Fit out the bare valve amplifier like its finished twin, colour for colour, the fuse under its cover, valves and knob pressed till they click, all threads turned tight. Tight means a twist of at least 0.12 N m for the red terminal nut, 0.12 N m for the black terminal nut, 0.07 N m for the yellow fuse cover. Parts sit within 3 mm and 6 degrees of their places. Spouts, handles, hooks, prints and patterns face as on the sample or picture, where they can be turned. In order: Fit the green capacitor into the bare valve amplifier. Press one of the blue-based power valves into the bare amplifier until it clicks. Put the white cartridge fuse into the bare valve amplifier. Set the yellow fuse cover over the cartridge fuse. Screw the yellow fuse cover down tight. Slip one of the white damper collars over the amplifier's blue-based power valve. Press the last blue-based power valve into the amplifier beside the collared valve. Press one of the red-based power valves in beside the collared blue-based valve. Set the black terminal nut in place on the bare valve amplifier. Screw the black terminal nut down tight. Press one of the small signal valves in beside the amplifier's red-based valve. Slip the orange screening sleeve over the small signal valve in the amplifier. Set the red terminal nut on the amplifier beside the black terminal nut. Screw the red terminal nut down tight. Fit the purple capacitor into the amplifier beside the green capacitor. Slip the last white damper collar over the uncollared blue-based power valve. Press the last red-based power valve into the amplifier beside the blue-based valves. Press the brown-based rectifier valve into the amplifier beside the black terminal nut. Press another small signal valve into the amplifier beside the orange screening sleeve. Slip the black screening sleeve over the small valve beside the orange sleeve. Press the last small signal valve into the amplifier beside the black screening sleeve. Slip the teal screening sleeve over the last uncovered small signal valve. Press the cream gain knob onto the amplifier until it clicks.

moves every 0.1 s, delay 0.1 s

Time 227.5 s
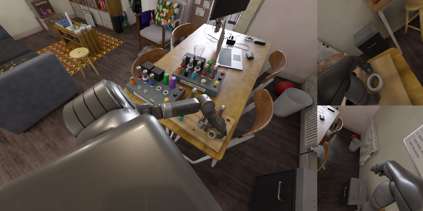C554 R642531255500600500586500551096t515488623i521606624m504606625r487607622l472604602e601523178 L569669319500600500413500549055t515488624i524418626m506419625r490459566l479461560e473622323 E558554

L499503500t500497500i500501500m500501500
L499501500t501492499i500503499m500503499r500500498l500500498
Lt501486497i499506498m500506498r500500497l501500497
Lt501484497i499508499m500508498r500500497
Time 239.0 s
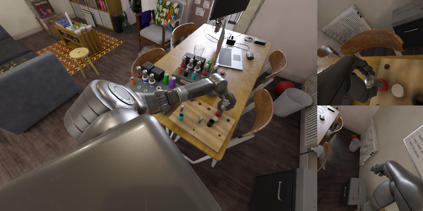C554 R641531254500600500586500551096t515488623i521606624m504606625r487607622l472604602e601523177 L589657353500600500400500499023t515471624i523433625m506433625r490460564l479461558e491612332 E558554

Lt504463483i497522492m499519492r500500497l501499497
L498498500
L497489501t504466485i497520493m500517493r500500497l500500498
L492480503500499500500t504469487i497518494m500516494r500499497l500500498
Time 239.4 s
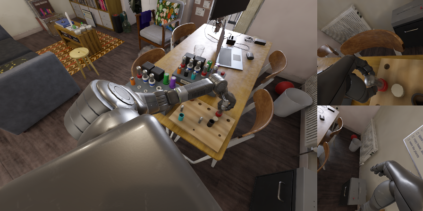C554 R641531254500600500586500551096t515488623i521606624m504606625r487607622l472604602e601523177 L589657353500600500400500499022t515471624i524434625m506434625r490460560l479460555e491612332 E558554

L477474510500496499500t503472489i497516495m500514495l500500498
L460476518500494500500t503474491i497514496m500513495r500499498l500499498
L450478523500492500500t503477492i498514496m499512495r500499498
L447481524500492500500t503478492i498513496m499511495l500499499e456498509
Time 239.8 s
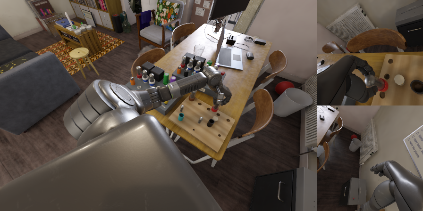C554 R641531254500600500586500551096t515488623i521606624m504606625r487607622l472604602e600523177 L578647358500600500400500493023t515471624i524434625m506434625r490459557l479460552e482611336 E558554

L446484524500492500500t502479493i498512496m500510496r499499499l500499499
L447485524500492501500t502480494r499498499
L447485524500491501500t502479493
L447486524500492500500
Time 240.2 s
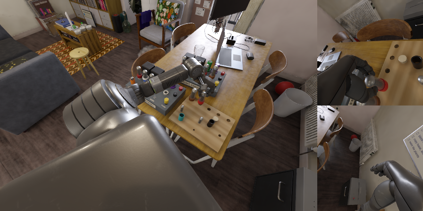C554 R641531254500600500586500551096t515488623i521606624m504606625r487607622l472604602e601523177 L557641368500600500402500481023t515472624i524434625m507434625r490458556l478458551e464610340 E558554

L446485524500492500500t503477492m499510496
L446485524499492500500t503475491i498513496m499511496
L446485524499491500500t503474491i498514496m499512496
L447486523500491501500e462485495
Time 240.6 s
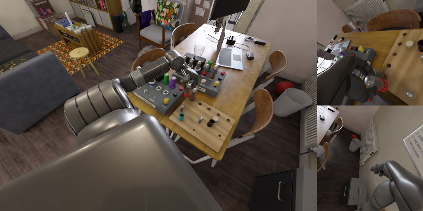C554 R642531255500600500586500551096t515488623i521606624m504606625r487607622l472604602e601523177 L536636379501600500405500470023t515472624i524434625m506434625r490457556l478458551e445603341 E558554

L446485523500492501500e465487492
L446486523500492501500
L447489524500492500500t503476492i497513496m500511496
L448493523500492500500
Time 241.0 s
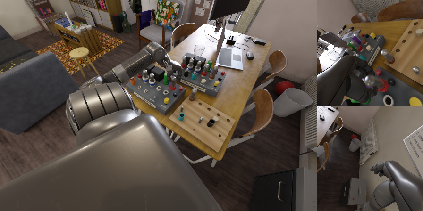C554 R642530255500600500586500551096t515488623i521606624m504606625r487607622l472604602e601523177 L515630389500600500409500459022t515472624i524434625m506434625r490457556l478458551e431598339 E558554

L452502521500492501500t503477492i498512496m500510496
L461510517500493501500
L475516511
L488516505
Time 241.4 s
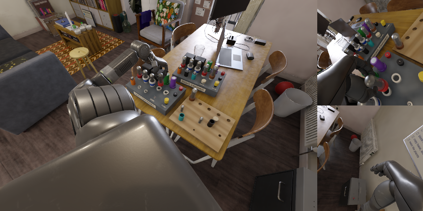C554 R642530255500600500586500551096t515488623i521606624m504606625r487607622l472604602e601523177 L497632398501600500414500450023t515472624i524434625m506434625r490457556l478458551e423597333 E558554

L497512501501499501500
L500506499
L501501499
hold
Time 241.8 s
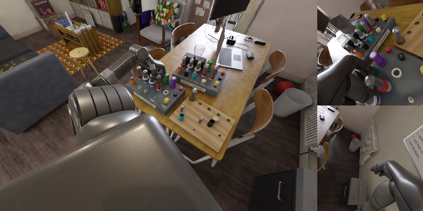C554 R642530254500600500586500551096t515488623i521606624m504606625r487607622l472604602e601523177 L495637399500600500414500449023t516472624i524434625m506434625r490457556l478458551e422599331 E558554

hold
hold
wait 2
L502498498
hold
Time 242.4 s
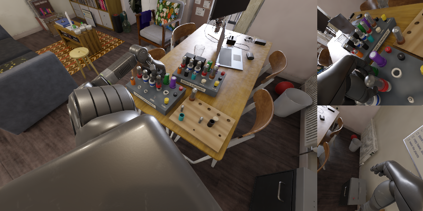C554 R642530255500600500586500551096t515488623i521606624m504606625r487607622l472604602e601523177 L495637399500600500414500449023t516472624i524434625m506434625r490457556l478458551e423599331 E558554

hold
hold
L500500499
L500503499t502472490i498515496m500512495
L501505499t504463483i497519493m499517492
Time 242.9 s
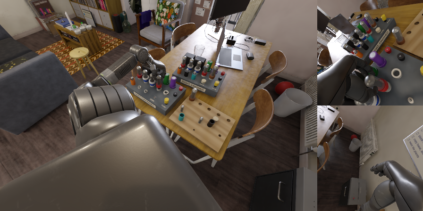C554 R642530255500600500586500551096t515488623i521606624m504606625r487607622l472604602e601523177 L496637399500600500414500449023t515472624i524434625m506434625r490457556l478458551e423599331 E558554

L501506499t504462482i497520492m499518491
L500505499t505461482i497522492m499520491
L500505499i497522492
L499507498
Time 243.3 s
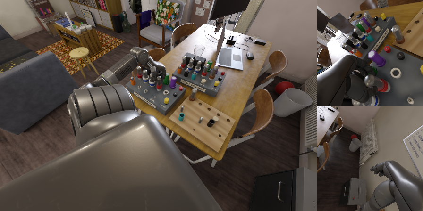C554 R642530255500600500586500551096t515488623i521606624m504606625r487607622l472604602e601523178 L496640399500600500414500449021t515471624i525435625m504435625r490457556l478458551e423600331 E558554

L499510498t505462483i496520493m501518492
L498513498t504463484m501517493
L498514498t504464485i496519493
L497517498t504465485m500516493
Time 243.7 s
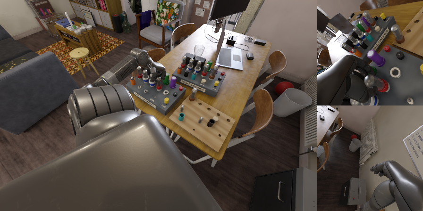C554 R642530255500600500586500551096t515488623i521606624m504606625r487607622l472604602e601523178 L496641400501600501414501449022t515472624i524435625m505435625r490457556l478458551e423601331 E558554

L498518498i497518494
L497516498t504466486
Lt505465485i498519494m501517493
Lt505464484i498520493
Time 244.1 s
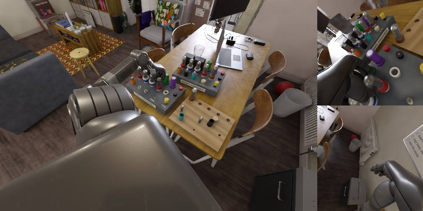C554 R642530255500600500586500551096t515488623i521606624m504606625r487607622l472604602e601523179 L496642400501600502414502449022t515471624i523435625m505435625r490457556l478458551e423601331 E558554

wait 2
L499508498499500501500t502481494i498510497m500509497
L500502498500500500500t499500500i499500500m500501500
L500500499t500501500i500499500m500499500
L500500499t500501500i500499500
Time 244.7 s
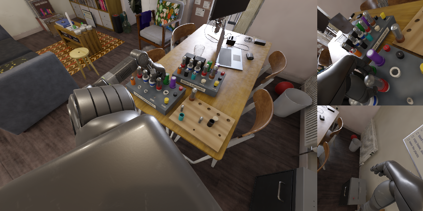C554 R642530255500600500586500551096t515488623i521606624m504606625r487607622l472604602e601523178 L496642399501600502414502449024t515472624i524434625m506434625r490457556l478458551e423601330 E558554

L500499498t500501500i500498500m500498500
L500497498t500502500i500498500m500498500
L500489499t500508500i500492500m500492500r500501504l500501503
L502479499t500504500i500497500m500495500l500501504
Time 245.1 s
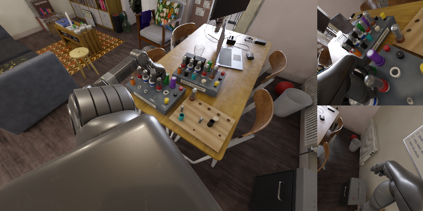C554 R642530255500600500586500551096t515488623i521606624m504606625r487607622l472604602e601523178 L496642399501600502414502449028t515475624i524431626m506432625r490457556l478458551e423601329 E558554

L512471497t500507500i500494500m500492500l500501502
L524471494m500496500r500501505l501502503
L538482491l501501503
L547496488r500500503l501501503
